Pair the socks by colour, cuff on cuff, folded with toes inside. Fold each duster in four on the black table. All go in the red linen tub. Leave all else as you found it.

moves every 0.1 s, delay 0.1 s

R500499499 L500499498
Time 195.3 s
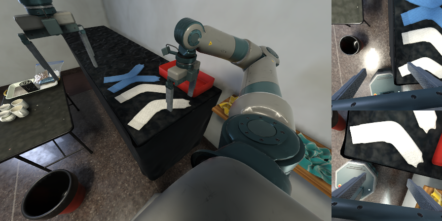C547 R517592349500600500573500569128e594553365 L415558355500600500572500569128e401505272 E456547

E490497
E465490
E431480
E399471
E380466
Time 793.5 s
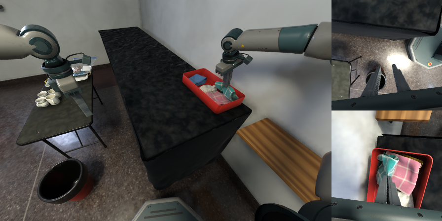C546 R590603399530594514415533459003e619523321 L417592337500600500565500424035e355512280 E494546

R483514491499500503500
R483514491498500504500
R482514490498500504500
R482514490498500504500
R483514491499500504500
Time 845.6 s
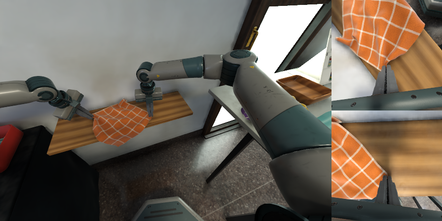C546 R478630365498600500599502517002e561548346 L397625358507594533481534408002e342538270 E494546

hold
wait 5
R500494498499502502500 L501493499499499499500
R500486498498505504500 L501487498497499499500
R501477498498507506500 L501481497495499498500
R503471498498507507500 L501479496494499498500
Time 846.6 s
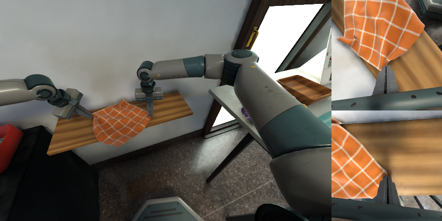C546 R478628364496600499599504514002e562547345 L397623358508594532482533407002e342538270 E494546

R505469497498507507500 L502477496494498497500
R505469496497507507500 L502477496494498497500
R506469497497508507500 L502476496494498497500
R507469497497508506500 L502476495493498498500
R508469496497507506500 L503474495493499498500
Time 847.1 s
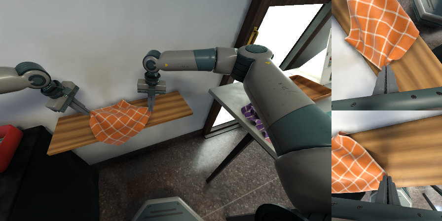C546 R480616364487599497599513504002e570544344 L397615356511596524485526405002e343535270 E494546

R509469496498507506500e520488496 L504473495494498498500
R511468496498508505500e517485496 L504473494495498497500
R512468495498509502500 L506472494497497497500
R515467495498509500500 L509469494498496497500e503487500
R516467494498509499500 L512468494498496497500e504486501
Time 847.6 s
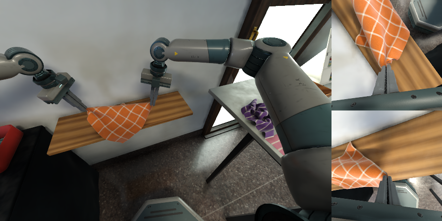C546 R483605363481598496598519493002e578538343 L398605355513597518488520403002e344531271 E494546

R519465494498509499500 L515466493498496497500e506484503
R522465493498509499500 L519465493498495497500
R524465492498509499500 L522464493498495497500
R525466492498509499500 L523465492498495498500
R526466492498509499500 L525465492498496497500
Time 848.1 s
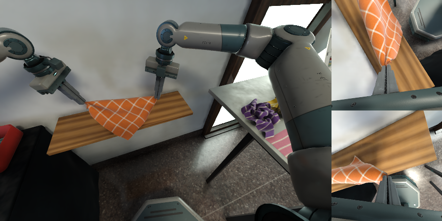C546 R489593361481598496597518482002e584530340 L404593353516597517495518402002e345525270 E494546

R526467493498509498500 L525466492498496497500
R527468493498509498500 L526467493498496497500
R527470493498509498500 L526468493498496497500e510482508
R528470494497509499500 L526469494499496498500e511481508
R528471494497508500500 L526471494499496498500e511481507
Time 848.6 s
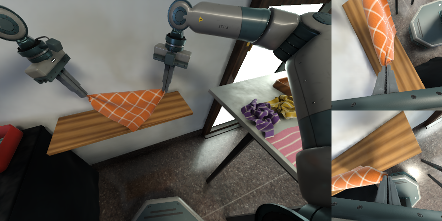C546 R500579358483598496594515469002e592523336 L414579350519597515502515401002e348519272 E494546

R529472495497508501500 L527472494
R529473495497508501500e524489486 L527473495500497498500
R530473496497508501500 L529473496500497498500
R531474496497508501500 L530473496500497498500
R532475496497508501500 L531474497500497498500
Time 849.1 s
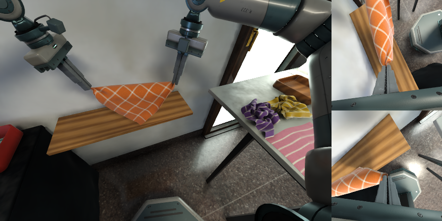C546 R511569356481598494590515458002e601518331 L424569348521597516506515401002e352512275 E494546

R534475497497508501500 L532475497500497499500
R535476498497508501500 L533476498500497499500e518479512
R535476498497507501500 L535476497500497499500e520478512
R536477498497507501500 L536477498500497498500e520479512
R535479498498507501500 L534479498500497498500
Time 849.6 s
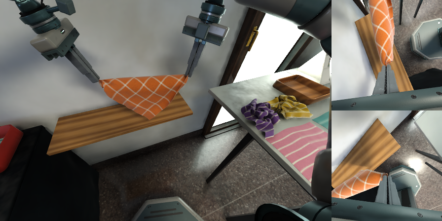C546 R524559356478597492585515449002e611516325 L436559347522596517511515402002e358504279 E494546

R526484498498506501500 L525484498
L515491499
R506496499
hold
L500499499
